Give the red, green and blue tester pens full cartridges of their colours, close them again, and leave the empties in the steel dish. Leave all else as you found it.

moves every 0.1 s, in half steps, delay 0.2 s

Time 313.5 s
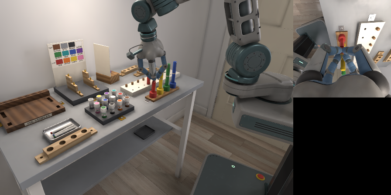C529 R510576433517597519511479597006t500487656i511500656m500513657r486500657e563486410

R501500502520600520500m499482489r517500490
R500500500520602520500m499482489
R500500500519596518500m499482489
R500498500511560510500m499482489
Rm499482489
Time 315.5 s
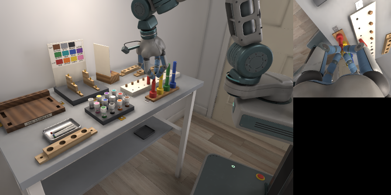C529 R510574433518597519521477595017t500482657i518500657m500519658r482500657e563486410

R500500500480396480500
R500500500482398479500t500499500
R500500500482398479500
R500500500479398478500e499498513
R501500502479398478500
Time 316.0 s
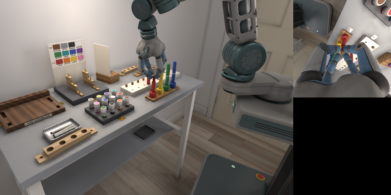C529 R510574433517597520437496578019t500481657i519500657m500519658r481500657e564485414

R500500500480398480500
R500500500480398480500
R500500500480398480500
R500500500480396480500
R501498502480396480500
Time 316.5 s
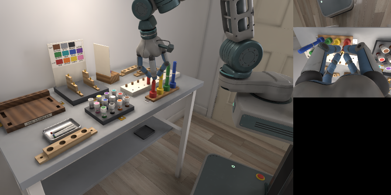C529 R510574433518597519402520492019t500481657i519500657m500519658r481500657e564485419

R501498502480398480500
R500500500482398479500
R500500500482398479500
R500500500480398480500
R500500500480398480500
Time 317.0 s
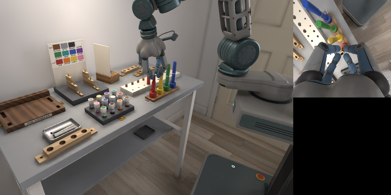C529 R510574433518597519458525413019t500481657i519500657m500519658r481500657e564485424

R500500500480398480500
R500502500480396480500
R500508500480396480500
R500514500481404482500
R500512500489442490500
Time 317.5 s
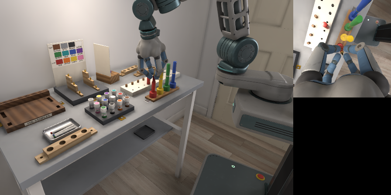C529 R510574433518597519553507415019t500481657i519500657m500519658r481500657e564486427

R500504500497480497500
hold
hold
R501500502500502500500t500504500i496500500m500494499r505500500
R501500502500504500500
R500500500501506502500t500504500i496500500m500495500r505500500
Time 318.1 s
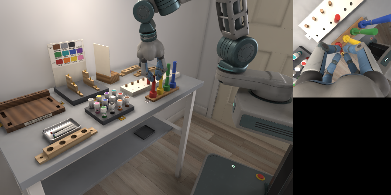C529 R510576433518597519579497439019t500481657i519500657m500519658r481500657e564486429

R500500500502510504500t500504500i496500500m500496500r501500500
R500500500505530506500t500504500i496500500m500501500r499500500
R500500500510554509500t500502499i496500498m500495498r506500498
R500500500515576513500t500507495i488500493m500485492r516500492
R500500500517594519500t500513492i480500487m500477486r524500486
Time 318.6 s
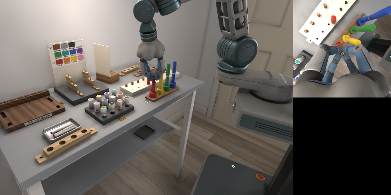C529 R510576433517597518567502426009t500486658i514500658m500515658r484500658e564486429

R500500500520600520500t500514491i478500486m500476485r524500485
R500498500520602520500t500513492m500477486r523500486
R500498500520602520500m500478486r522500486e499498478
R501498502520602520500
R500498500520602520500i480500487
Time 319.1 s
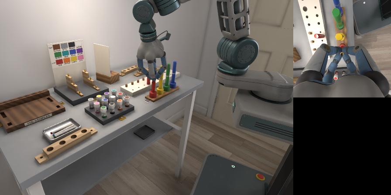C529 R510577433517597519484522404006t500487656i513500656m500512657r488500657e564485426

R501498502520602520500
R501498502520602520500
R502498499519602518500
R502498499519602518500
R502498499520602520500t500514492i481500489
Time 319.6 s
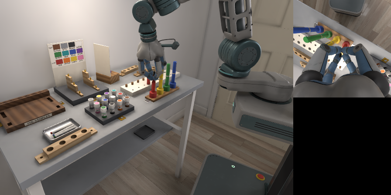C529 R510577433517597519410523464006t500486656i512500656m500512656r487500657e564485421

R503498501520602520500
R501498502520602520500
R500498500520602520500
R500498500520600520500i482500490m499478487r524500485
R500498500519600518500
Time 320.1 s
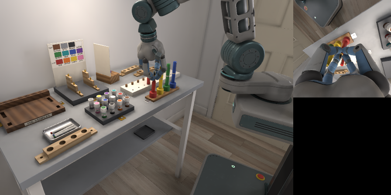C529 R510577433517597519418504557006t500487656i512500655m500512656r487500657e563485417

R501498502519602518500
R501500502520602520500t500510495i485500492m499481488r521500487
R502500499522602519500t500512494i483500490m499478486r523500485
R502500499520602520500i482500489m499477485r524500484
R502500499520602520500t500512493m499477485
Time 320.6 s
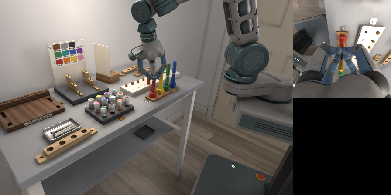C529 R510577433517597519500481598006t500488656i512500656m500512657r487500657e563486412

R502500499520602520500m499476484
R500500500520604520500t500511494i483500490m499478486r521500487
R500500500520604520500t500509496i485500492m499481488r518500489
R501500502519596518500t500507497i486500493m499482489r515500492
R501500502511560510500m499482490
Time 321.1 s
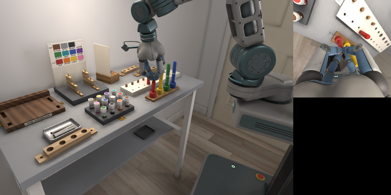C529 R510577433518597519583475550006t500488655i513500656m500513657r488500656e562487407

Rt500509496i483500491m499481489r515500491
Rt500510494i480500488m499480487r517500490
Rt500512494i478500487m499478486r519500489
Rt500510495i482500490m499482489r515500491
Rt500503499i494500497m500494497r505500498
Rt500499500i501500500m500501500r499500500
Rt500497500i503500500m500503500r497500500
Rt500497500i503500500m500503500r497500500
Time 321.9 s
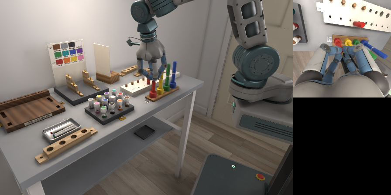C529 R510577433518597518597479516008t500486656i516500658m500513657r488500657e562487405

hold
R500496500r499500499
R500476500r500500499
R500452500t500501500
R499434503500492500500
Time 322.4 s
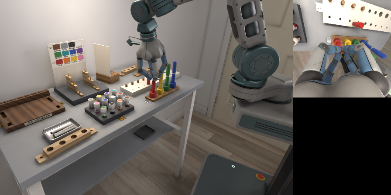C529 R510576433518597518596479516014t500483656i519500658m500516657r485500656e562487406

R498430505497480497500t500499501m500502500r498500501
R499456513489454494500t500498501r497500501
R497488523483428490500t500498501m500502500r497500501
R497502528480412489500t500498500
R495506528480406489500t500499500r498500501
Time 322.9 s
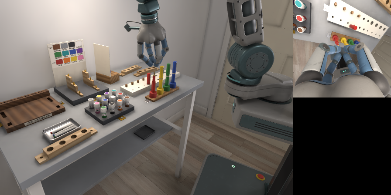C529 R510562436515597517585478548017t500482657i519500658m500518657r483500657e565485410

R497504528481404491500
R496504530482404493500
R496504530482404495500
R495504528483404497500
R495504528483404497500
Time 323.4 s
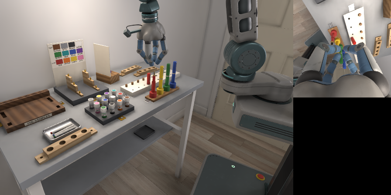C529 R508563443511599512521485597018t500481657i519500658m500519657r481500658e567484417

R496504530486404498500
R496506530487404499500
R497504528487404499500e507498530
R496504530487402501500
R496506530490404502500
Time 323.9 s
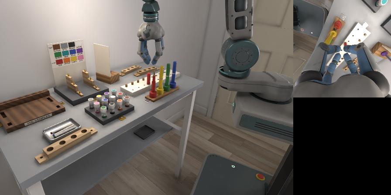C529 R507565451505600506429500571018t500481657i519500658m500519657r481500658e571483428

R495506528493408503500
R495508524493418503500
R498522516495444502500
R500534509497470503500
R499524503
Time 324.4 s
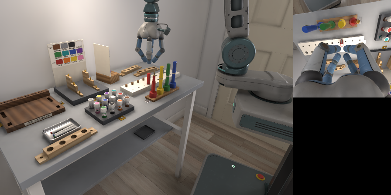C529 R505567457501600501400501504018t500481657i519500658m500519657r481500658e572483435

R500508500500498500500
hold
hold
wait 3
R501522502t500497500i503500500m500503500r497500500
R501548502
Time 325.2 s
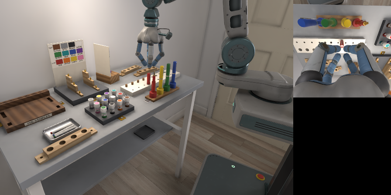C529 R505571458500600500400500496018t500481657i519500658m500519657r481500658e571483437

R500558500
R500556500
R500544500
R500528500
R502512499
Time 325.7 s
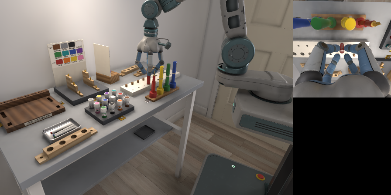C529 R506582458500600500400500496024t500479657i522500658m500521657r478500658e567485439

hold
R500500500
hold
Rt500504500i494500500m500495500r505500500
hold
Rt500504500i494500500m500495500r505500500
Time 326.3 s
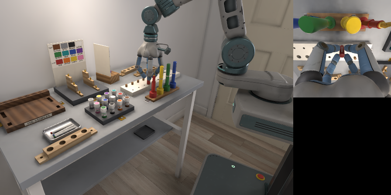C529 R506586458500600500400500496024t500479657i521500658m500521657r478500658e565485439

Rt500505500i494500500m500495500r505500500
Ri494500500m500495500r506500500
Rt500501500i497500499m500498499r503500499
Rt500508495i485500491m500485492r515500491
Rt500517489i472500481m500473482r528500481
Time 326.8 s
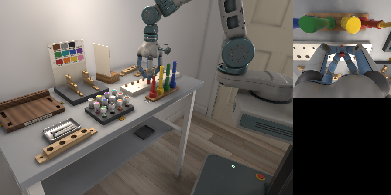C529 R506586458500600500400500496013t500484658i515500659m500516658r484500659e565485439

Rt500522486i465500474m500466476r535500475
Rt500520487i466500475m500467476r534500476
hold
hold
R500478500
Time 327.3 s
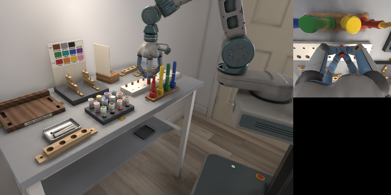C529 R506586458500600500400500496010t500486656i514500657m500514657r485500657e565485439

R498452501
R500430500
R500418500
R500414496
R503416488
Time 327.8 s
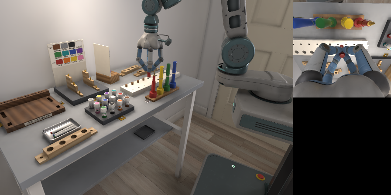C529 R505575458500600500400500496010t500486656i514500657m500514657r485500657e569484438

R508430464
R511448441
R513468422
R515484417
R515496425
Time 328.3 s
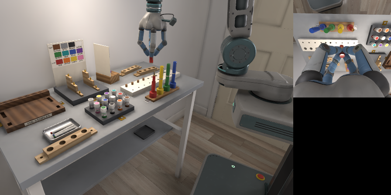C529 R508556446499600500400499496010t500486656i514500657m500514657r485500657e578481431

R511508441
R507520466t500519489
R503528488
R500530500
R498526501
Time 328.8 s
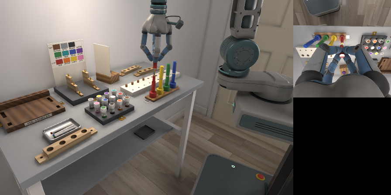C529 R511558433500600500400500496010t500486656i514500657m500514657r485500657e582481426

R500514500
hold
hold
hold
hold
hold
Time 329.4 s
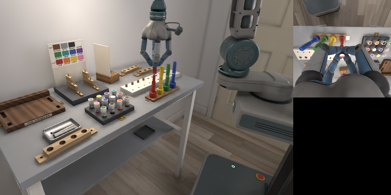C529 R510562433500600500400500496010t500486656i514500657m500514657r485500657e581481426

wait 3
R498504501
R498508501
R498510501
R498508501
R500506500
R500506500
R500508500
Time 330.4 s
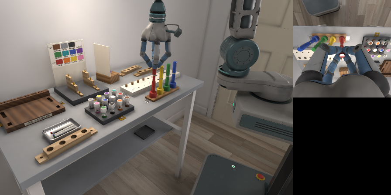C529 R510564433500600500400500496010t500486656i514500657m500514657r485500657e580481426

R500508500
hold
Rt500518490i466501475r534501475
R500500500
hold
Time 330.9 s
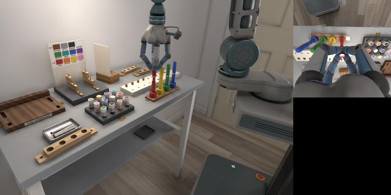C529 R510566433500600500400500496010t500486656i514500657m500514657r485500657e579481426

R500502500
R500516500
R500528500
R500532500
R503530501
